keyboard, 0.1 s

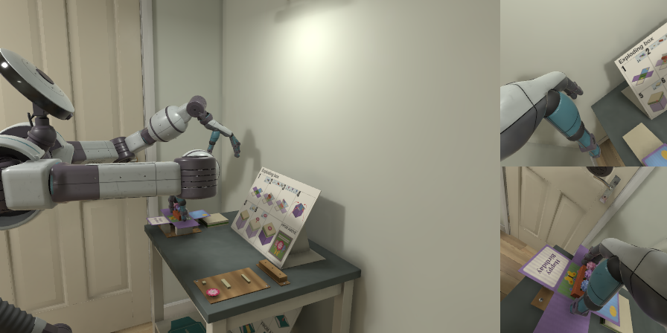R -293 524 1488, 0 100 2, -51 -2 86, 94, tips 22 1 153, 34 115 155, 9 115 154. L -121 302 1681, 0 100 0, -93 0 -36, 119, tips 22 14 152, 30 -130 154, 6 -130 154. Base. Camera 1400, 0 21 98, 100 -2 0

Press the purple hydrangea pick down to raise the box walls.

R> r9
